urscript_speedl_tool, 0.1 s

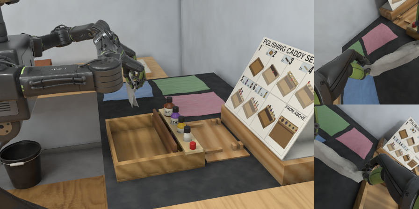R -110 430 1235, -2 100 5, 97 1 22, 0, tips 15 39 123, 24 53 125, 6 55 124, -10 43 56, -22 41 51. L -152 428 1435, 1 100 -5, -98 0 -21, 0, tips 16 -41 123, 24 -54 126, 6 -55 123, -10 -43 56, -22 -42 51. Base. Camera 591, -2 39 92, 100 5 0

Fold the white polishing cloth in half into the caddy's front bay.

speedl(in_tool([-0.006, -0.002, -0.027, 0.00, 0.00, 0.00]), a=5) # right
rq_move(255) # right
set_thumb([0.000, 0.000, 0.000]) # right
set_index([0.000, 0.000, 0.000]) # right
set_middle([0.000, 0.000, 0.000]) # right
set_ring([0.000, 0.000, 0.000]) # right
set_little([0.000, 0.000, 0.000]) # right
speedl(in_tool([-0.003, -0.005, -0.020, 0.00, 0.00, 0.00]), a=5) # left
rq_move(255) # left
set_thumb([0.000, 0.000, 0.000]) # left
set_index([0.000, 0.000, 0.000]) # left
set_middle([0.000, 0.000, 0.000]) # left
set_ring([0.000, 0.000, 0.000]) # left
set_little([0.000, 0.000, 0.000]) # left
set_base([0.000, 0.000, 0.00])
